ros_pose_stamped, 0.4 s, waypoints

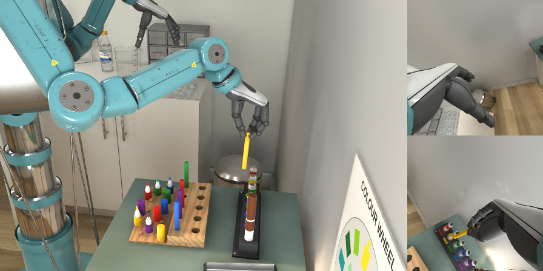R 516 -348 219, -1 0 -100, 99 -14 -1, 2, tips 15 38 124, 24 54 125, 6 55 125. L 404 71 340, 0 0 -100, -100 0 0, 96, tips 15 12 123, 21 -106 124, 4 -106 125. Base. Camera 135 -1096 630, 30 84 -45, 94 -33 2
right_pose: {position: {x: 0.5157, y: -0.3477, z: 0.2186}, orientation: {x: -0.754, y: -0.657, z: 0.001, w: 0.004}}
right_gripper: {position: 0.0015}
right_thumb: {thumb_x: 0.0151, thumb_y: 0.0382, thumb_z: 0.1242}
right_index: {index_x: 0.0235, index_y: 0.0542, index_z: 0.1254}
right_middle: {middle_x: 0.0064, middle_y: 0.0553, middle_z: 0.1252}
left_pose: {position: {x: 0.4036, y: 0.0706, z: 0.3400}, orientation: {x: -0.707, y: 0.707, z: 0.000, w: 0.000}}
left_gripper: {position: 0.0960}
left_thumb: {thumb_x: 0.0152, thumb_y: 0.0120, thumb_z: 0.1231}
left_index: {index_x: 0.0212, index_y: -0.1057, index_z: 0.1242}
left_middle: {middle_x: 0.0041, middle_y: -0.1062, middle_z: 0.1253}
base: {forward: 0.0000, left: 0.0000, turn_left: 0.000}

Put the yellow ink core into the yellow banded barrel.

right_pose: {position: {x: 0.5353, y: -0.3557, z: 0.2059}, orientation: {x: -0.751, y: -0.660, z: 0.000, w: -0.002}}
right_gripper: {position: 0.0000}
right_thumb: {thumb_x: 0.0169, thumb_y: 0.0501, thumb_z: 0.1202}
right_index: {index_x: 0.0221, index_y: 0.0473, index_z: 0.1230}
right_middle: {middle_x: 0.0056, middle_y: 0.0501, middle_z: 0.1231}
left_pose: {position: {x: 0.4034, y: 0.0707, z: 0.3400}, orientation: {x: -0.707, y: 0.707, z: 0.000, w: 0.000}}
